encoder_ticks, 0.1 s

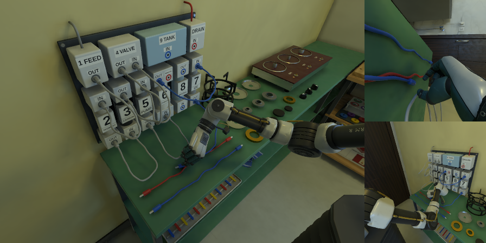R joints 23 31 79 81 -82 -128, 538 -303 848, 66 22 -72, -31 95 0, 12, tips 15 28 125, 15 66 125, 7 44 74, -10 40 66, -22 39 59. Torso joints 374. Base. Camera 436 169 1481, 17 -72 -67, -97 -24 1
2304,2404,2942,2973,1119,590,12,15,28,125,15,66,125,7,44,74,-10,40,66,-22,39,59,374,0,0,2048

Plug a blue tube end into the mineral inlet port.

2276,2407,2916,3024,1178,492,15,15,26,125,15,68,125,7,44,74,-10,40,66,-22,39,59,374,0,0,2048
